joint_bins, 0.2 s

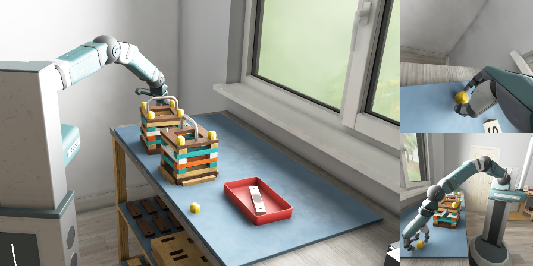R joints 24 71 55 25 -5, 734 -283 30, -13 0 -99, 94 -33 -12, 22, tips 15 21 124, 15 73 125, 6 44 74. Torso joints 663. Base. Camera -1036 -507 714, 92 3 -38, 4 -100 3

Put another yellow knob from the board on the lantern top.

128 128 128 128 128 42 128 130 128 128 126 129 128 128 128 128 128 128 128
